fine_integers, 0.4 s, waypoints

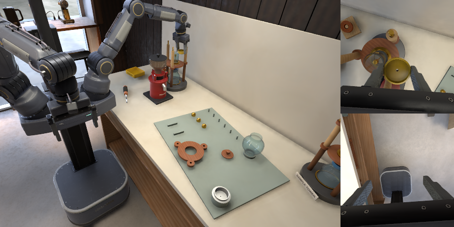R 511 -57 318, 0 0 -100, 0 -100 0, 110. L 52 776 291, -3 17 -99, 99 17 0, 55. Base. Camera 1094 -131 781, -62 50 -60, 60 80 4
51051,-5714,31790,31401,6,-36,11000,5242,77552,29116,-19381,-22986,-1661,5505,0,0,0

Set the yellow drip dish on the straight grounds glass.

51034,-5730,31798,31401,6,-36,11000,-447,77029,29505,-19350,-22987,-1630,4548,-4,4,1
